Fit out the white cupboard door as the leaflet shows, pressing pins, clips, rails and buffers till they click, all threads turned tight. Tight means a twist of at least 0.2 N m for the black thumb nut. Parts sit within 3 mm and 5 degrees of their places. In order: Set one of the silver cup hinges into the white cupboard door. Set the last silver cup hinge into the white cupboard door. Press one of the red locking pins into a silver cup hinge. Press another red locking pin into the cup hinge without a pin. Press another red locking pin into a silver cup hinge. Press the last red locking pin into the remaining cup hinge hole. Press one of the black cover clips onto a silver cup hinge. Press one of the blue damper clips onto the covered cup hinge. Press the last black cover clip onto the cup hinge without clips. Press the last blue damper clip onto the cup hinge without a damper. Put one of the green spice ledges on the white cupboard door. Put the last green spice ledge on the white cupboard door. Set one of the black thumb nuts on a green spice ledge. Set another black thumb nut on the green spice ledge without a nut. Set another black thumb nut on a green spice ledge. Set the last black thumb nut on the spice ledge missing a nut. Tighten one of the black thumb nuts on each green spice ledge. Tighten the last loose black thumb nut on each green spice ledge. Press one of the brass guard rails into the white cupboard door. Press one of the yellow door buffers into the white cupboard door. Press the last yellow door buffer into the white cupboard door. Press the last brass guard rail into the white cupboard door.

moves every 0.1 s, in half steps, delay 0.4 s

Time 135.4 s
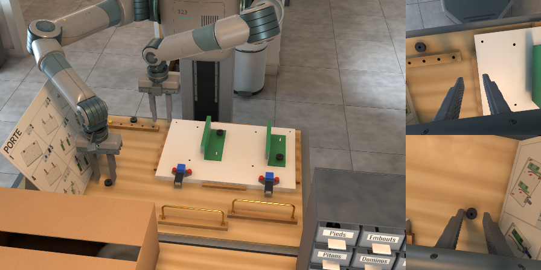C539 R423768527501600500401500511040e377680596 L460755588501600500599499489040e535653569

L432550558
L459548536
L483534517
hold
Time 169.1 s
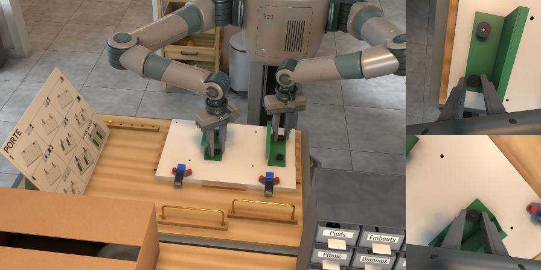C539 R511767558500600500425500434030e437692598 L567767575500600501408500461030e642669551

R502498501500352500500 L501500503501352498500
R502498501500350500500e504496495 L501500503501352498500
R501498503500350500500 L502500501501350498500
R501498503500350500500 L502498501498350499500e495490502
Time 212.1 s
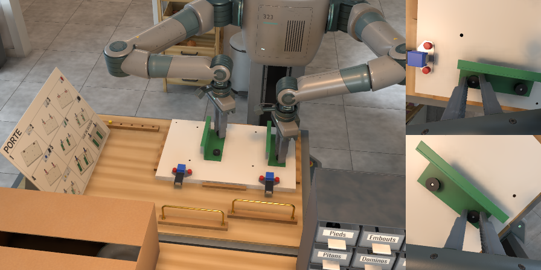C539 R515768582500600500459500591024e433702603 L563768550500600500482500598027e645676550

R501498503500352500500 L501498503500352500500e497488501
R502498501500352500500 L503498503500352500500
R502498501500354500500e501488498 L501498503500354500500
R501498503500354500500 L501498503499354502500
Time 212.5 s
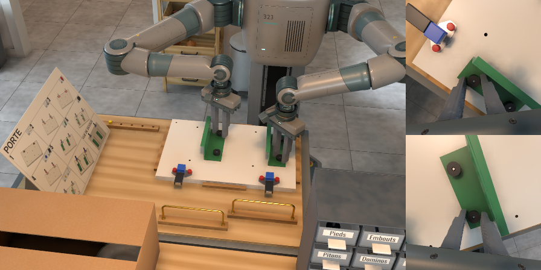C539 R515768582500600500410500544030e433700603 L564768550501600500423501563031e644674550

R501498503500354500500 L502498501497354501500e495486502
R501498503500352500500 L502498501498354499500
R501498503500352500500 L501498503500354500500
R502498501500354500500e501490498 L501498503500354500500e493488502
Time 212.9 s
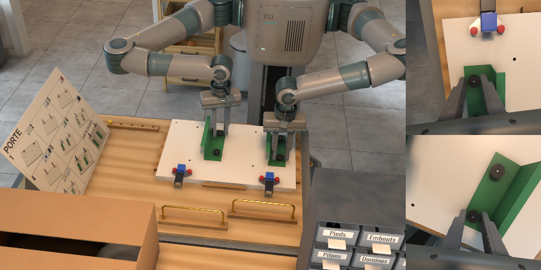C539 R515768582500600500407500463030e433699603 L564768550501600500401501485031e643672551

R502498501500354500500 L501498503499352502500
R504498501500354500500 L502498501498352499500e492480504
R503498503500352500500 L502498501498352499500
R501498503500354500500e501492498 L502498501498354499500e488478504
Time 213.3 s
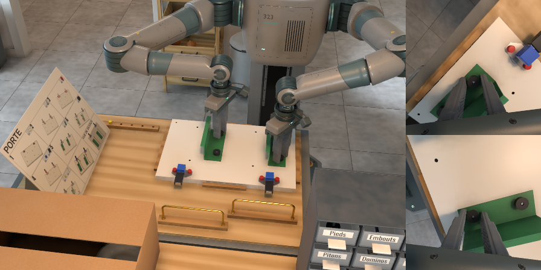C539 R515768582500600500466500406030e433698603 L563768550501600500444501417031e642669551

R501498503500354500500 L501498503500354500500
R502498501499354502500 L501498503499354502500
R502498501499352502500e501490496 L501498503499354502500e492478505
R502498501499352502500 L502498501498354499500
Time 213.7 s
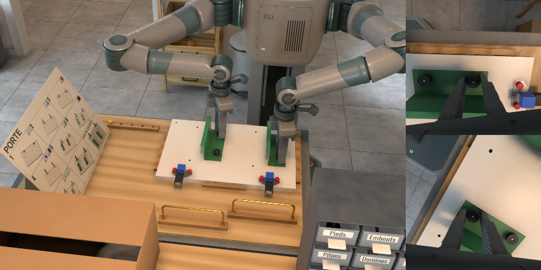C539 R515768582500600500546500411030e433696603 L563768550501600500524500403031e641666552

R501496503500354500500 L502498501498354499500
R501498503500354500500 L501498503498352499500
R501498503500354500500e500492500 L501498503500352500500e485474507
R502498501500352500500 L502498501500352500500
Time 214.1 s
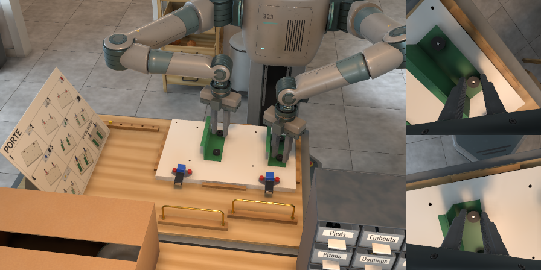C539 R515768582500600500597500475030e433695603 L563768550500600500588500453031e640662553

R502498501499360502500 L504498501500362500500
R502498501499400502500 L502498501498400499500
R502498501499452502470 L502498501498452499470
R501498503500526500500e503498499 L501498503500524500500
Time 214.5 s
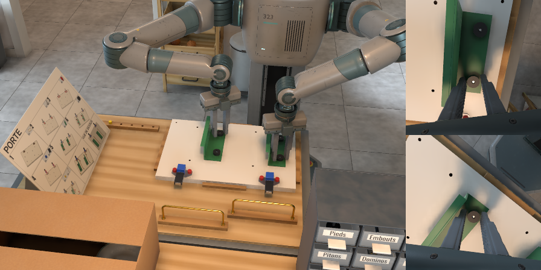C539 R515768582500600500584500554030e433694603 L563768550500600500594500534031e637657554

R502498501500584500500 L503498503500584500500
R502498501500624500500 L503498503502624501500
R502498501500640500500e500508500 L503498503502640501500
R502498501500646500500 L503498503502646501500
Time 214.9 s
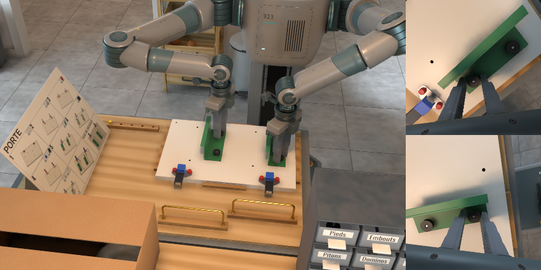C539 R515768582500600500546500589025e433693603 L563768550501600500565500576024e635655555

R502498501500646500500 L503498503502646501500e511530493
R502498501500648500500e497508501 L503498503502646501500
R502498501498648499500 L503498503500646500500
R502498501498646499500 L503498503500646500500
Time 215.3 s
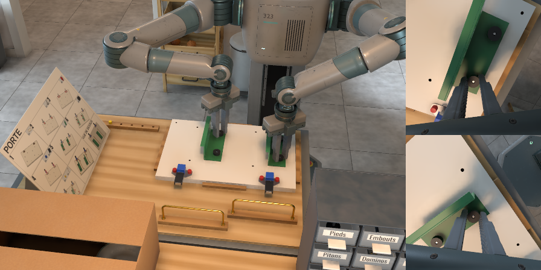C539 R515768582500600500591500542025e433694603 L563768550500600500598500520023e638660553

R502496501498646499500e499508502 L503498503500646500500
R502496501498646499500 L503498503500646500500
R502496501498646499500 L503498503503646499500
R502496501498646499500e499506502 L503498503503646499500e506522496
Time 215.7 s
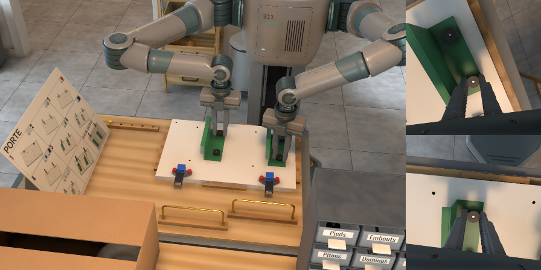C539 R515768582500600500592500461025e433696603 L563768550500600500581500441023e640664552

R502496501498646499500 L504498501501646498500
R502496501498646499500 L504498501500646500500
R502496501498646499500e499506502 L504498501502646501500
R502496501498646499500 L504498501503646499500
